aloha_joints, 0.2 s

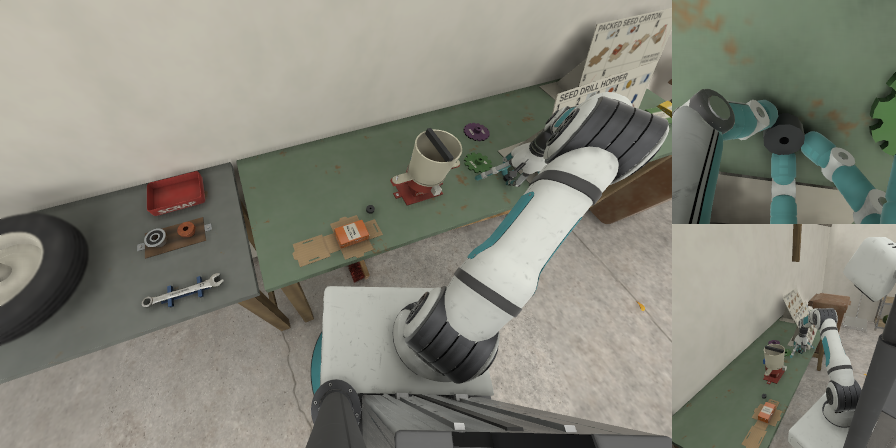R joints 38 50 74 4 49 -28, 602 -414 868, 12 -3 -99, 97 -21 12, 24, tips 0 -21 147, 112 -36 130, 12 16 147, -12 16 147, -111 -36 131. Torso joints 653. Base. Camera 8 186 1581, 48 1 -88, 2 -100 0
[0.671, 0.879, 1.293, 0.065, 0.857, -0.496, 0.15, 0.000, -0.021, 0.147, 0.112, -0.036, 0.130, 0.012, 0.016, 0.147, -0.012, 0.016, 0.147, -0.111, -0.036, 0.131, 0.653, 0.000, 0.000, 0.000]

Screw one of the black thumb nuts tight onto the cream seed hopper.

[0.671, 0.879, 1.293, 0.065, 0.856, -0.496, 0.05, 0.000, -0.008, 0.140, 0.105, -0.034, 0.136, 0.005, 0.007, 0.141, -0.005, 0.006, 0.141, -0.105, -0.034, 0.136, 0.653, 0.000, 0.000, 0.000]
